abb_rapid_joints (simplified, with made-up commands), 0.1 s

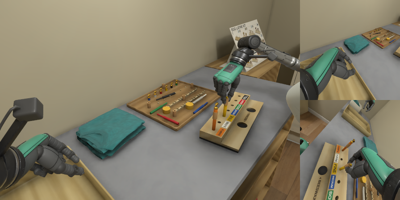R joints 116 71 -66 108 120 -83 -29, 499 -215 116, 1 2 -100, 30 95 3, 2, tips 16 35 123, 16 58 125, 6 45 63, -10 43 56, -22 42 51. L joints 125 63 -71 64 121 -88 2, 615 343 191, -19 -54 -82, -94 35 -1, 11, tips 15 -28 125, 15 -65 125, 6 -44 74, -10 -40 66, -22 -39 60. Torso joints 73. Base. Camera 297 456 489, 58 -66 -48, -77 -63 -7
T_ROB_R: MoveAbsJ [116.0,71.3,-65.5,108.3,120.3,-82.5,-29.3], v10, fine, tool0;
T_ROB_R: g_MoveTo 1.6;
T_ROB_R: Set_thumb [16.1,34.9,123.3];
T_ROB_R: Set_index [16.4,58.1,125.1];
T_ROB_R: Set_middle [6.4,45.0,63.1];
T_ROB_R: Set_ring [-10.3,43.2,55.8];
T_ROB_R: Set_little [-22.0,42.2,50.6];
T_ROB_L: MoveAbsJ [124.8,62.5,-70.7,64.1,121.0,-87.9,2.0], v10, fine, tool0;
T_ROB_L: g_MoveTo 11.1;
T_ROB_L: Set_thumb [15.4,-28.2,124.7];
T_ROB_L: Set_index [15.1,-65.0,125.1];
T_ROB_L: Set_middle [6.3,-43.6,74.2];
T_ROB_L: Set_ring [-9.9,-40.2,65.8];
T_ROB_L: Set_little [-21.6,-39.1,59.7];
Set_torso [72.6];
Set_base [0.0,0.0,0.0];

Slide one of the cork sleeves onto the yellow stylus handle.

T_ROB_R: MoveAbsJ [115.2,71.8,-65.8,109.0,120.0,-81.7,-29.7], v60, fine, tool0;
T_ROB_R: g_MoveTo 0.0;
T_ROB_R: Set_thumb [20.2,61.9,111.6];
T_ROB_R: Set_index [21.2,30.1,111.0];
T_ROB_R: Set_middle [6.3,44.5,62.9];
T_ROB_R: Set_ring [-10.4,43.4,55.5];
T_ROB_R: Set_little [-21.6,42.2,50.5];
T_ROB_L: MoveAbsJ [124.9,62.4,-70.7,64.0,121.0,-88.0,2.0], v10, fine, tool0;
T_ROB_L: g_MoveTo 10.9;
T_ROB_L: Set_thumb [15.5,-28.0,124.9];
T_ROB_L: Set_index [15.4,-65.2,125.8];
T_ROB_L: Set_middle [6.2,-43.5,74.2];
T_ROB_L: Set_ring [-10.0,-40.2,65.9];
T_ROB_L: Set_little [-21.4,-39.1,59.8];
